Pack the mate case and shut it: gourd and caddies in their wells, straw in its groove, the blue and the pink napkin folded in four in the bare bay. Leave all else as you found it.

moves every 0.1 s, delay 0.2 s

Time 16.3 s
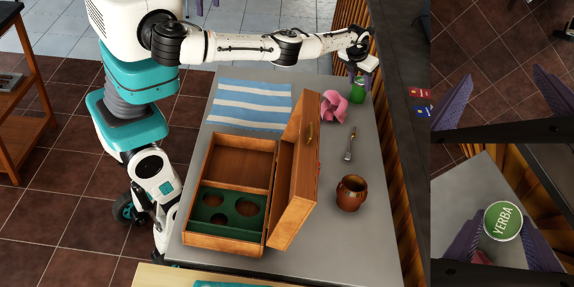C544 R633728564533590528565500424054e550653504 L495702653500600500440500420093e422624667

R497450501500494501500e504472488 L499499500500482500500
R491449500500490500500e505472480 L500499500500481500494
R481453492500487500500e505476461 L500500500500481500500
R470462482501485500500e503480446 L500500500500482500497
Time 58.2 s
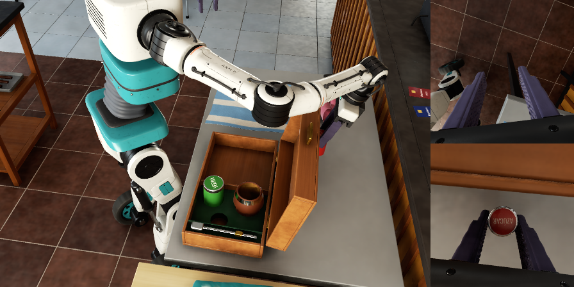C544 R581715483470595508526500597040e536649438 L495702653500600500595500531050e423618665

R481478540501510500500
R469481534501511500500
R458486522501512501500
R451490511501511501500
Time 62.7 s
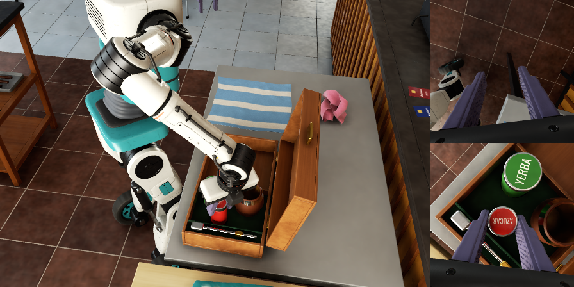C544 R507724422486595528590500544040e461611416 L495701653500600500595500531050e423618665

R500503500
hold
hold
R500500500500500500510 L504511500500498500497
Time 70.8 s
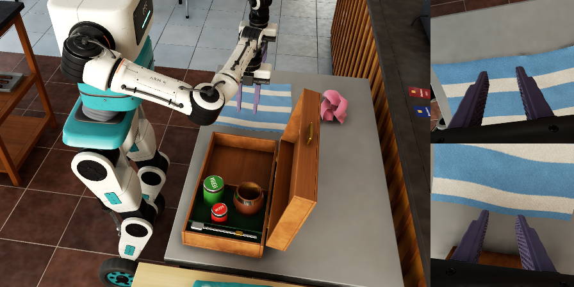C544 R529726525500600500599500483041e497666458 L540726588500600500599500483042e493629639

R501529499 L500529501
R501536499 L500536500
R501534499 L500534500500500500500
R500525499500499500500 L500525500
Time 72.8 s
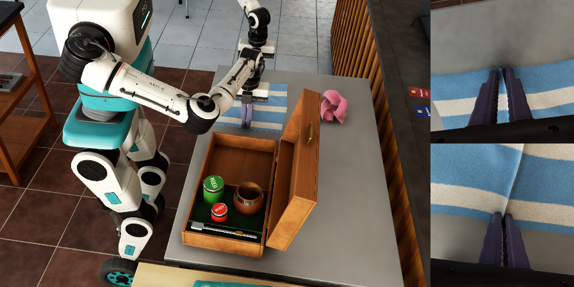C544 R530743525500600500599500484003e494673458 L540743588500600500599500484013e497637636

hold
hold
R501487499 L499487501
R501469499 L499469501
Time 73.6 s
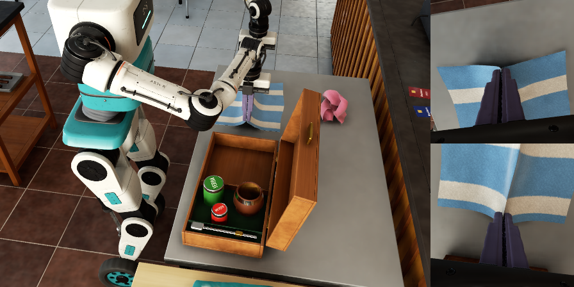C544 R530731525501600500599499484002e496668457 L540731588500600500599500484002e494632638

R513457490e507471498 L515457491500501501500
R524468482500501501500e505469493 L527468482501502500500
R534484475500502501500e502479493 L537483475501502500500
R535498473500502499500e500490493 L539498473500502499500
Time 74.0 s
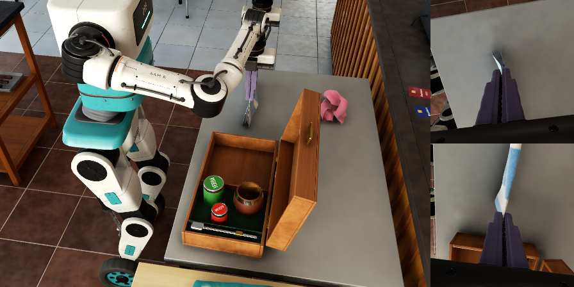C544 R532709523501600500599499484002e499656456 L543709586500600499599500484002e492623639

R523512479499502495500 L526514479499502496500
R506524488498501492500 L509525488499501492500
R488530498498500491500 L491530498498500490500
R478530503498500491500 L478531504498500490500
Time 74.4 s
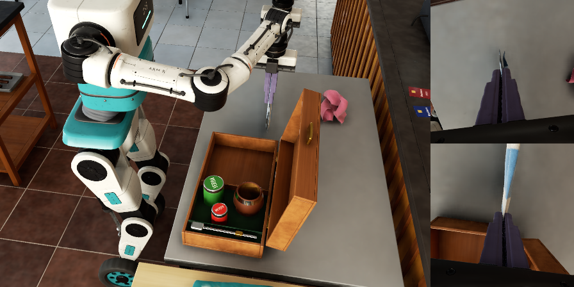C544 R546707512502600500598498481002e500651453 L557707576501600500598499480002e502623625

R472529505498500491500 L472530506497500490500
R470528506498500491500 L470528507498500491500
R470527506498500492500 L469527507498500492500e483519525
R470527506498501492500 L469527507498500492500e481529526
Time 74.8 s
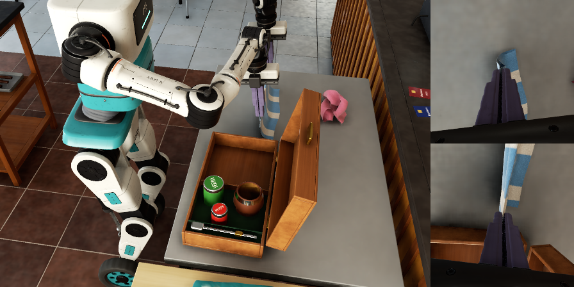C544 R537720513516599497597484481002e496659446 L550720576516599497597484481002e497627634

R470527507498500492500 L470527507498500492500e478533527
R469526506498500492500e497511502 L471526507498500491500e478531522
R471524506498500492500e495516506 L472524506498500492500e478529519
R475521505498500493511 L475521505499500493511e479527516
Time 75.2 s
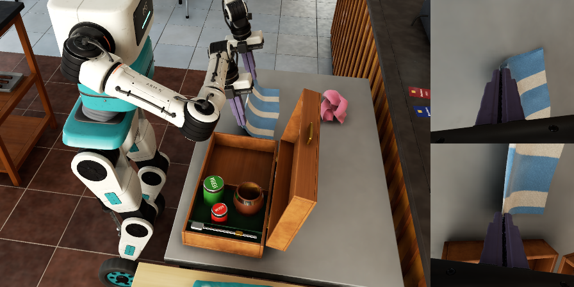C544 R524732515529596494594470481002e493667445 L537732579528596494594471481002e488637645

R484513503 L485512504499500495500e485518509
R495503501499499499523 L495503502500500498523e492507506
R499500500500500500500
R498498500 L499499500
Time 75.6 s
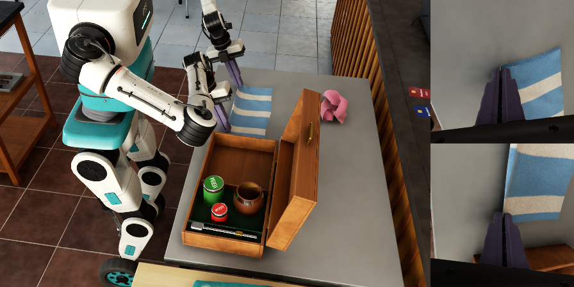C544 R514741518538592492590461482002e492674448 L526740581538592492590461482002e480648652

R495489501500500502500 L496490500500500502500
R493480503501501504500 L493481500501501504500
R492479506503504505500 L497479498502504505500
R493483508504507505507 L503482494503508505507
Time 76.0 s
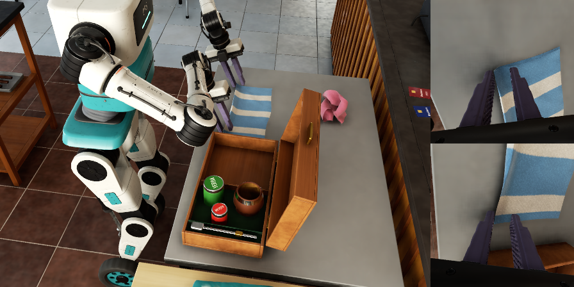C544 R513739518538592492591462482025e492673448 L525739581537593493591462482025e479648652

R496487509505511505500 L510487489503512506500
R497490510506515505511 L514490485504515507511
R498492511507516504500 L517491484505517507500
R498493512507516504513e502500506 L518492483505517506509
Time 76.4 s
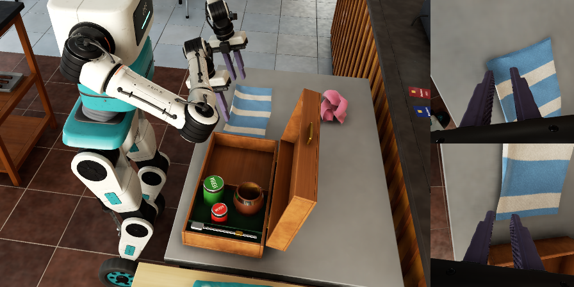C544 R510731521530595495591470470025e493672449 L526731578529595492591470471025e482644651

R498493512507517505500e502499506 L519492484504517506500
R499492513507517505505e501500506 L518493484504517507504
R499494513508516505500e503495504 L518492484504517507500
R500494513508516504504e504493503 L517493483504517506504
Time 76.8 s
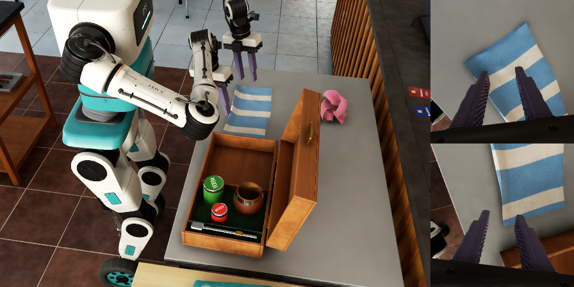C544 R509727526522598498582480446039e493673453 L534727571517598493583482446040e492641642

R502495513507516504500 L516494483505517506500
R503495514507516504503 L513495482505517506503
R504497513506517503500 L510497483503518504500
R505498513504517500500 L508498485502518502500
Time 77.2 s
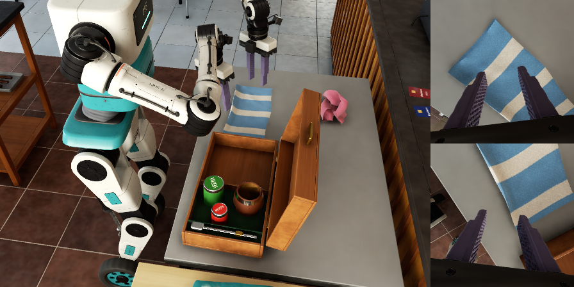C544 R509724532516599504567493426048e494672455 L542724564505600497567495426048e502639629

R506498513502518498500 L506499488501518500500
R508499511501518496503 L504500488500518500503
R509500511501518496500 L503501488500518500500e504497489
R509500511501518496500 L503501487500518500500
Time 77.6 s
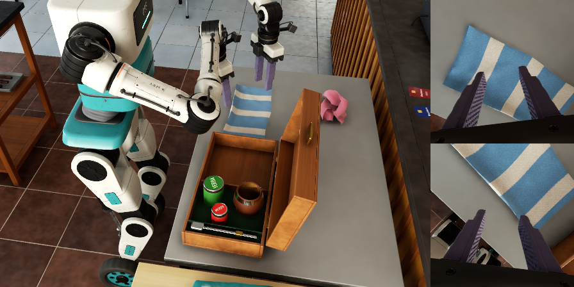C544 R511723537516599507545499410051e494674460 L545723557500600500544500410051e507639619

R510500511501518496500e500499517 L503500487500518500500
R510501511501518496504 L501501487499518500504
R510502511501519496500e500497518 L500502486499519499500
R510502511501519496500e504491518 L501502486500519499500
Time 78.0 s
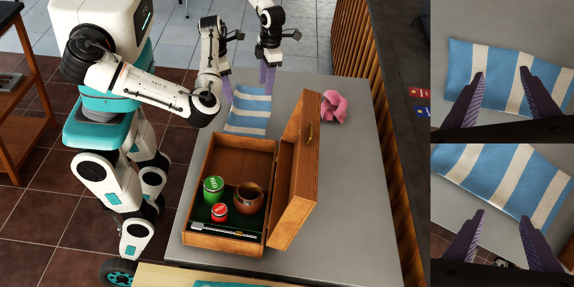C544 R515723542523597502518498402054e494675468 L547723552499600501518501402054e509638614

R511501512501518496500e503491519 L501502486500518500500
R510502511501516497500e500497519 L500502487500516500500
R506501506501510498500 L500501492500510500500
L500500497500504500500
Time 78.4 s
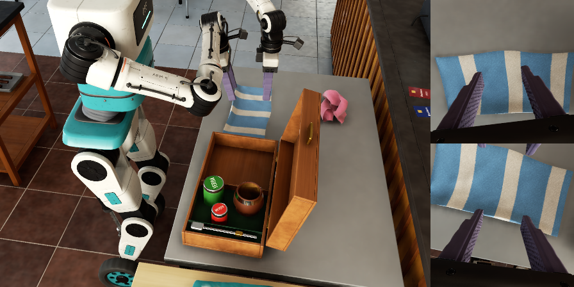C544 R519724547528596496489499401058e495672476 L547724546500600500490500401058e511639609

R500500500
hold
hold
hold
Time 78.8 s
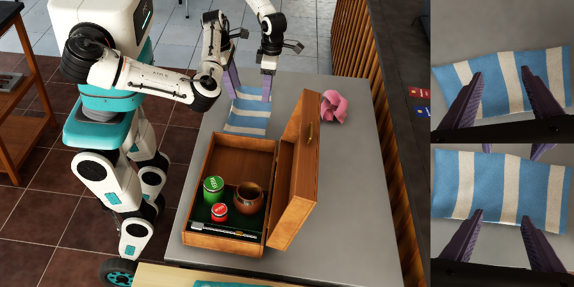C544 R521724549529596494480500402058e494672479 L547724544500600500480500402058e511639607

R503514500 L499515501
R505529500 L499531502500499500500
R506536500 L499539503
R505536500500499500500 L499538502
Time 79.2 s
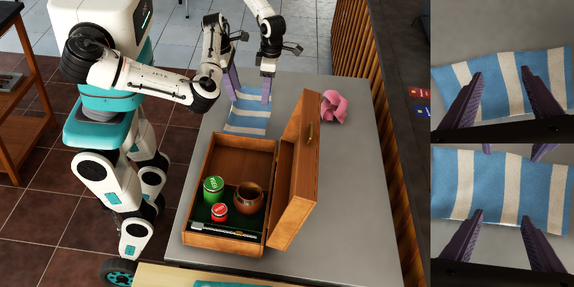C544 R521729549529596494481500402058e494673479 L547729544500600500480500402058e511641607

R503527500 L498529501
R501516500500500500487 L500516500500500499487
R500507500500500500500 L500506500
R500504500500499500490 L500505501500500500490
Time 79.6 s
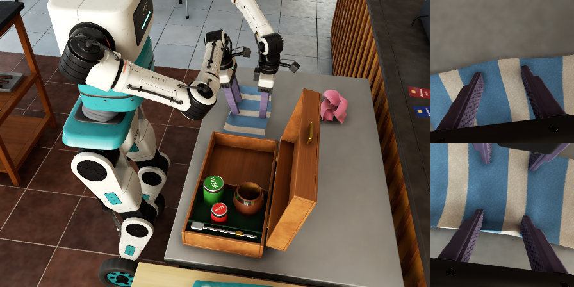C544 R523742549529596494481500402058e491679479 L546743545500600500481500402058e511649605

hold
R499505500500501501490
R499505499500501501490 L499504501500500501490
R499505499500500501490 L499504501500500501490
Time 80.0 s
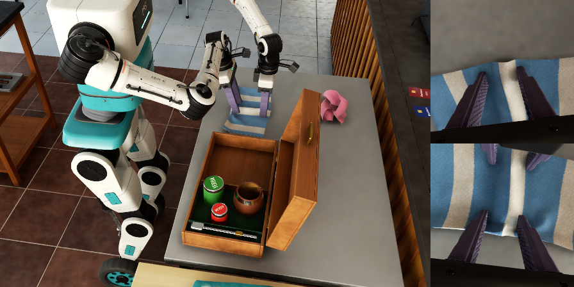C544 R524742549530595495482500402048e491679479 L546743544501600500481500402045e511649606

R499505499500500501490 L500504501500500500490
R499505499500500501490 L500504501500500500490
R499505500500500501490 L500504501500500501490
R499505500500500501490 L500504501500500501490
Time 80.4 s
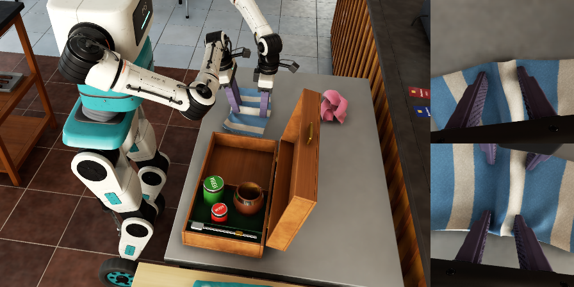C544 R524742549530595494481500402036e491679479 L546743544501600500481500402038e511649606

R499505499500500501490 L499504501500500500490
R499505499500500501490 L500504501500500500490
R500505500500500501490 L500504501500500501490
R500505500500500500490 L500504501500500501490
